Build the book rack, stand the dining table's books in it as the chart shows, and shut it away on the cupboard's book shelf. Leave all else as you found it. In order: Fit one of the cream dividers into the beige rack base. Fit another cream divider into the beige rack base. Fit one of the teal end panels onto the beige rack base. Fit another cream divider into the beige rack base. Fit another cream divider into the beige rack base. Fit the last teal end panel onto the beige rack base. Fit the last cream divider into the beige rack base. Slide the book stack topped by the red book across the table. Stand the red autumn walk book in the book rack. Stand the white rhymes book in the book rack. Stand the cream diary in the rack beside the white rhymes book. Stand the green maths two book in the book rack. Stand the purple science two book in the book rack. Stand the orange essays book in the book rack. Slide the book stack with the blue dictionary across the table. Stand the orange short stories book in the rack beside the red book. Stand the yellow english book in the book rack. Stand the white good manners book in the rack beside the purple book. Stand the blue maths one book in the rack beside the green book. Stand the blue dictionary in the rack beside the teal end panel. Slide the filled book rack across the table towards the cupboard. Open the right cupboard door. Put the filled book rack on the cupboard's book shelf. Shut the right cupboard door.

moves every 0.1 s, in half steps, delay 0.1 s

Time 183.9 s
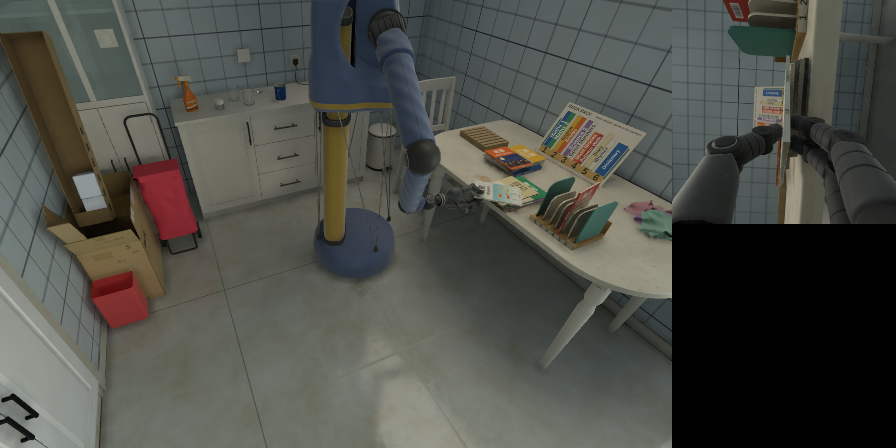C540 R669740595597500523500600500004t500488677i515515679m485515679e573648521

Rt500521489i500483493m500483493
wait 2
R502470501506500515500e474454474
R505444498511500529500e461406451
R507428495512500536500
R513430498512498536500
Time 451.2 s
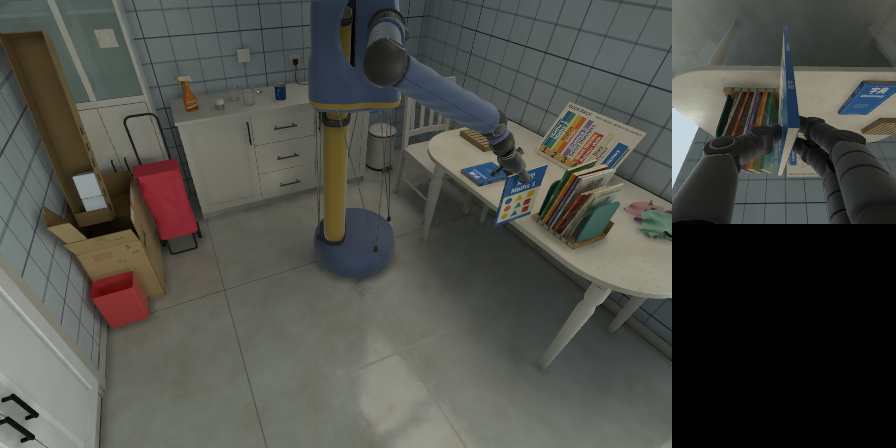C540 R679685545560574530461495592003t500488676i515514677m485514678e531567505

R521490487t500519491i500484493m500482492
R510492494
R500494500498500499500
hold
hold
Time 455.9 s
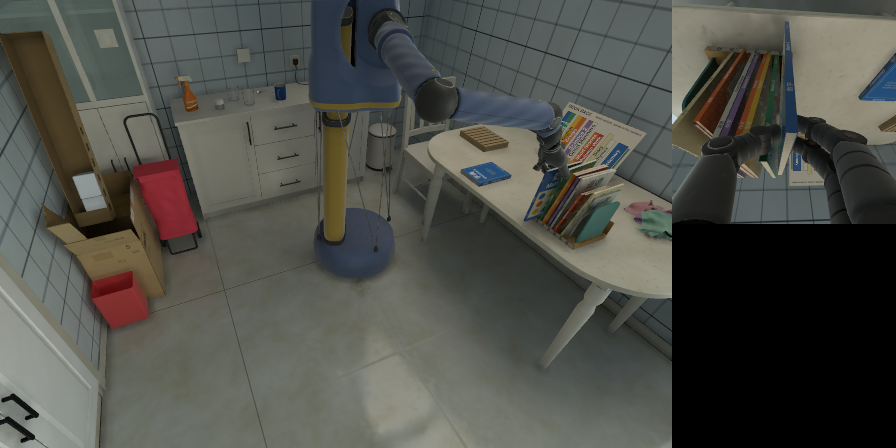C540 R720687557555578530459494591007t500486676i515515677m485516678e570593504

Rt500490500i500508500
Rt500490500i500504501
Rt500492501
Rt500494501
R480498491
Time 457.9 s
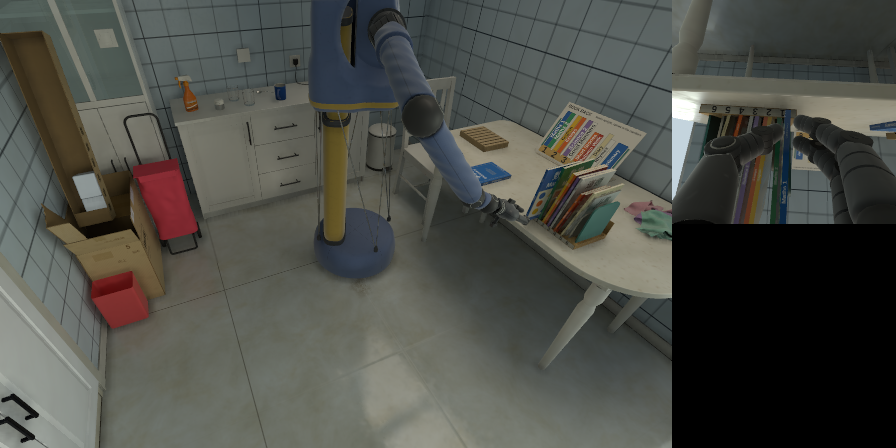C540 R699736549581549533462500593011t500489677i515522678m485523678e564606505

R547504522t500502500i500496500m500496500
R552496522i500495500m500495500
R550494521t500503499i500497499m500497499
R548496520t500512494i500492497m500492497
R536496518t500520489i500486494m500487494
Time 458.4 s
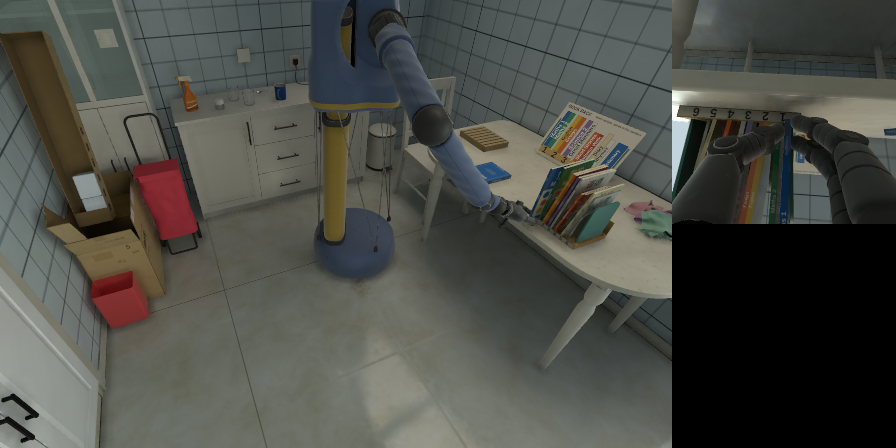C540 R712739554582548533463500593006t500490677i515518678m485519678e572613508

R522496510t500521489i500485494m500485494
R509496505i500484494m500485494
hold
hold
hold
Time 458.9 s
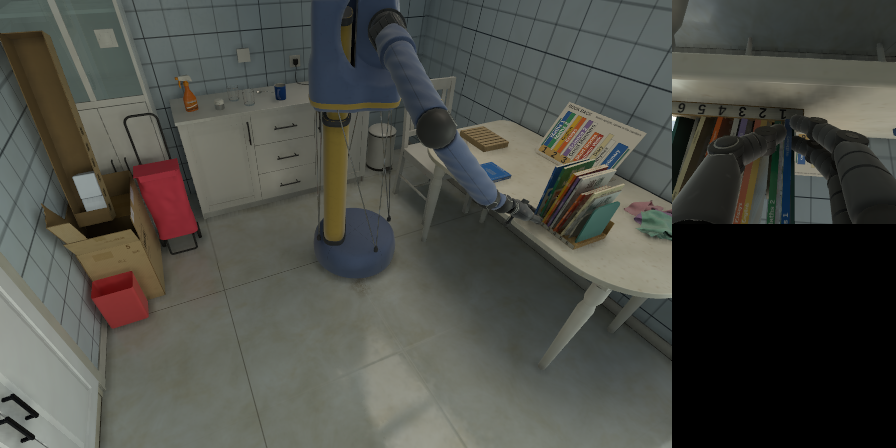C540 R718739556581548533462500593003t500492676i515517677m485518677e575616509

hold
Rt500510495i500492497m500492497
R497496501t500499500i500499500m500499500
R496496500t500499500i500501500m500501500
R491496500t500498500i500503500m500503500
R481494496t500497500i500504500m500504500
R470494492t500499500i500496500m500496500
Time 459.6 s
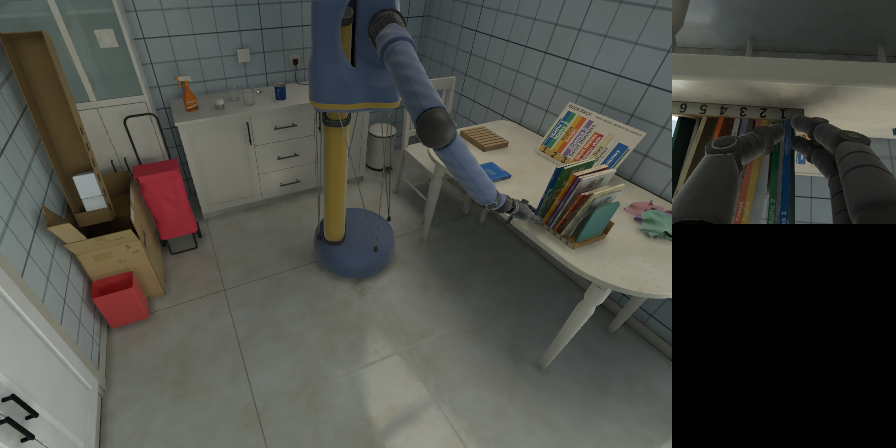C540 R717739556582548533463500593008t500489676i515519678m485520678e575616509

R465494489i500496500m500496500
R467492489t500499500i500496500m500496500
R477490492i500496500m500496500
R484490496502502501500i500496500m500496500
Ri500496500m500496500
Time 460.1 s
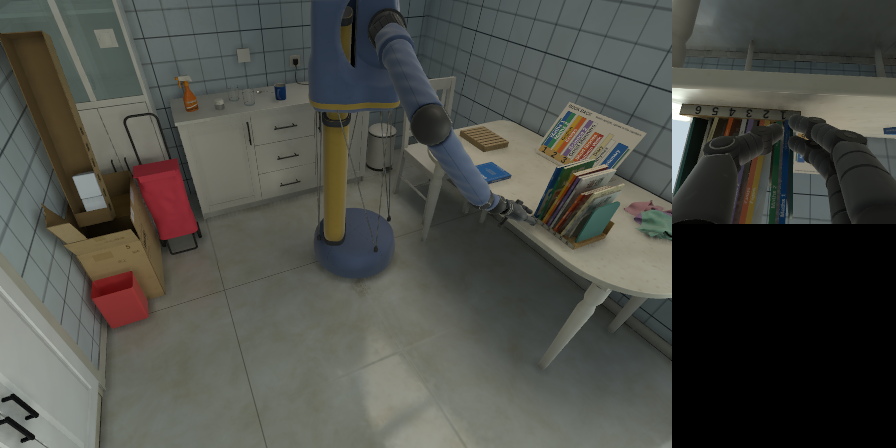C540 R710738553582548532463500593005t500487676i515514678m485516678e570612507

R496494500500500500500i500496500m500496500
R499496502i500496500m500496500
Ri500495500m500496500
R503498502m500496500
R519500506t500503499i500498499m500498499
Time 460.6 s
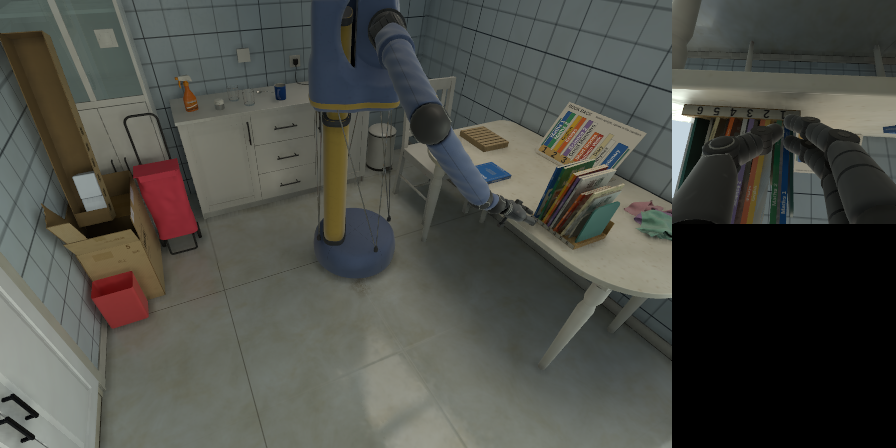C540 R709738552582548532463500593000t500487676i515508678m485510678e570611507

R536504513t500512495i500493496m500492496
R541504516t500519491i500487494m500487494
R537498516t500518491i500486494m500487494
R524496511t500511495i500491496m500493497
R511496509t500505498i500496498m500497499
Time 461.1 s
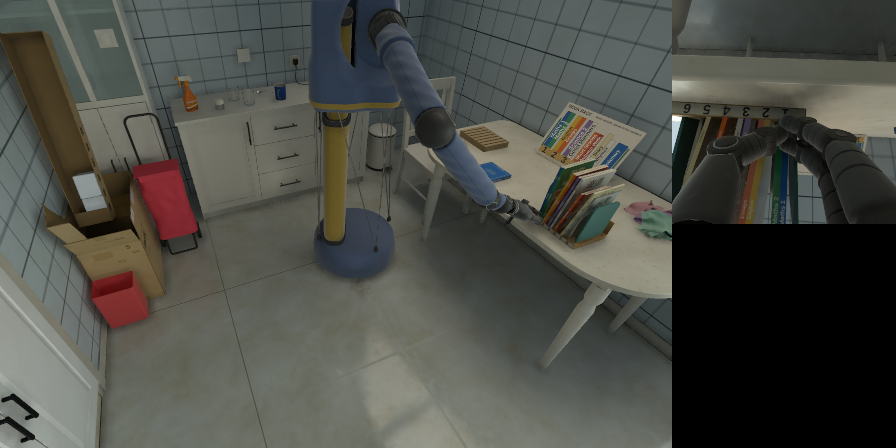C540 R718739555582548532463500593000t500494674i515504676m485504675e574615509

Rt500499501i500501501m500502502
Rt500496501i500503501m500505502
Rt500497501i500502501m500504502
hold
R500496504
R488494500t500496501i500504501m500507503
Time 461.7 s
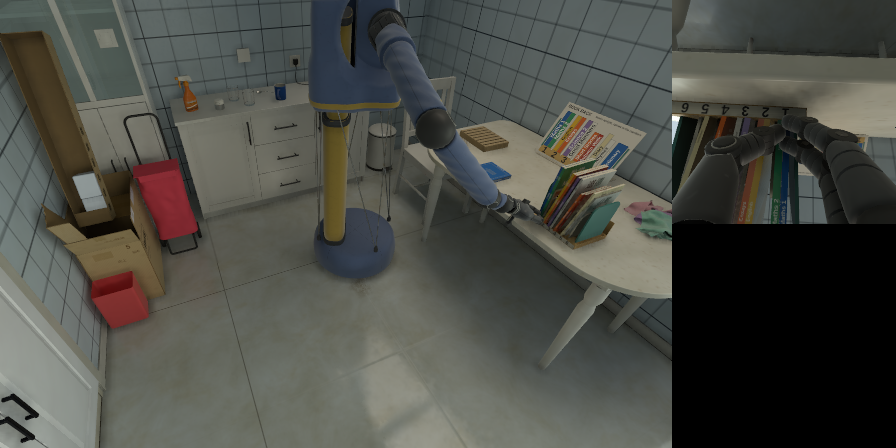C540 R718739555582548532463500593000t500491675i515506677m485504675e575616509

R474488497i500505501m500508503
R452470503497500505500t500487501i500515501m500516502
R437450517494498510500t500480501i500519500m500521501
R442444550492498518500t500476500i500524500m500525500
R455452580491498525500t500473500i500527500m500527500
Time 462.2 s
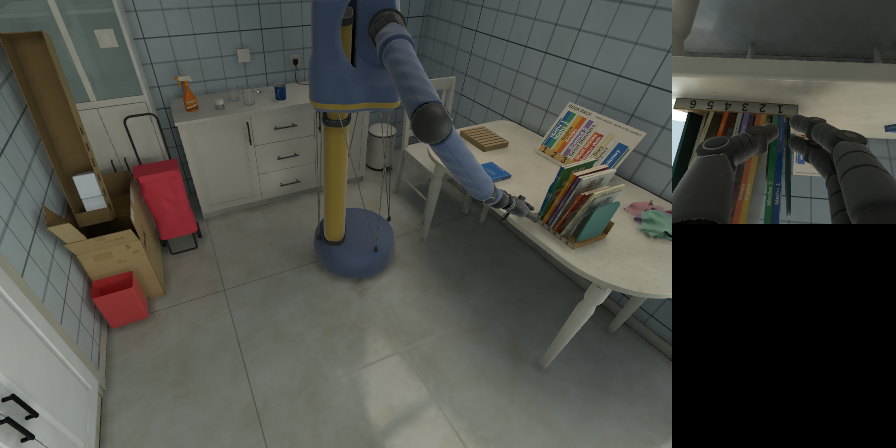C540 R710734556580551531463501593020t500477677i515519678m485521678e569609506

R464458597490498529500t500473500i500527500m500527500
R466460598490498531500t500473500i500530500m500528500
R467462599489498533500t500475500i500529500m500528500e521486500
R468466601489498533500t500475499i500524499m500527499e537496503
R475470605489498533500t500473499i500522500m500526499
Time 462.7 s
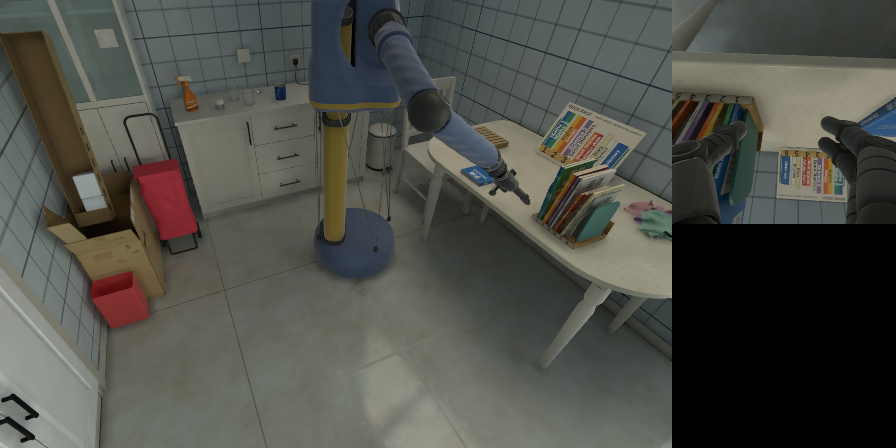C540 R699724578565572526462500593106t500435677i515563679m485564679e567601505

R480478608489498533500t500479498i500525496m500523496
R489486609487498532500t500488498
R493494611487498532500t500494498
R497498611490500531500t500496498i500503499e641546552
R499500612489500533500t500496498m500501500e654540561
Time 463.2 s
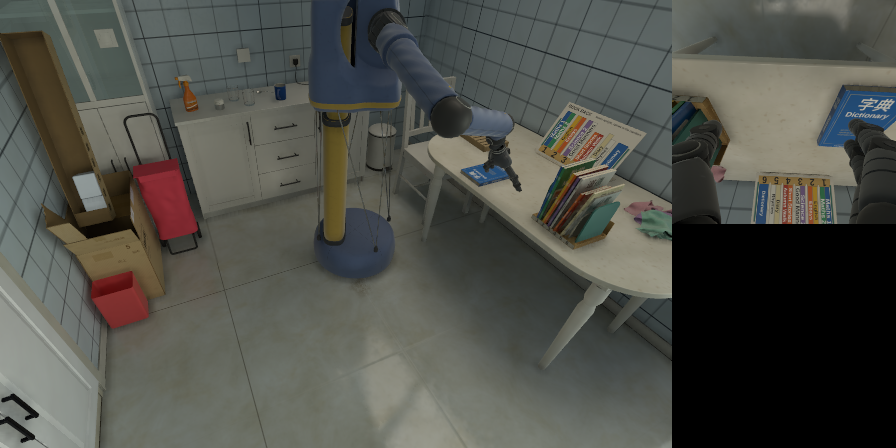C540 R694720605543588518461500592152t500406675i515595675m485594675e588608510

R499498612487498532500t500499499e660536574
R498498609487498532500e658534587
R496500608488500530500e652528597
R497500606488500530500e647520606
R498500598487500527500e636496602
